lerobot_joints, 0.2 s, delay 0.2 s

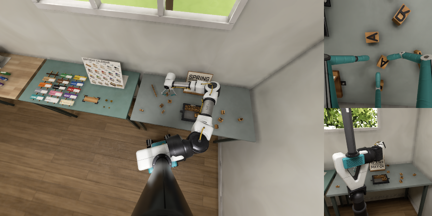R joints 84 43 -109 97 83 -68 16, 587 -232 41, -1 0 -100, 77 64 -1, 57, tips 0 -35 179, 31 18 180, -31 18 179. Torso joints 464. Base. Camera 34 -21 1124, 35 -8 -93, -24 -97 0
{"j1.pos": 84.4, "j2.pos": 43.0, "j3.pos": -109.0, "j4.pos": 96.7, "j5.pos": 82.6, "j6.pos": -68.4, "j7.pos": 16.0, "grip.pos": 33, "thumb_x.pos": 0.0, "thumb_y.pos": -34.5, "thumb_z.pos": 179.2, "index_x.pos": 30.6, "index_y.pos": 17.7, "index_z.pos": 179.9, "middle_x.pos": -30.7, "middle_y.pos": 17.8, "middle_z.pos": 179.3, "t1.pos": 464.3, "forward.pos": 0.0, "left.pos": 0.0, "turn_left.pos": 0.0}

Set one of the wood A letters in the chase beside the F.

{"j1.pos": 83.9, "j2.pos": 41.9, "j3.pos": -108.8, "j4.pos": 95.2, "j5.pos": 82.5, "j6.pos": -67.8, "j7.pos": 12.1, "grip.pos": 33, "thumb_x.pos": 0.0, "thumb_y.pos": -34.5, "thumb_z.pos": 179.3, "index_x.pos": 30.6, "index_y.pos": 17.9, "index_z.pos": 179.8, "middle_x.pos": -30.7, "middle_y.pos": 17.7, "middle_z.pos": 179.4, "t1.pos": 464.3, "forward.pos": 0.0, "left.pos": -0.1, "turn_left.pos": 0.0}
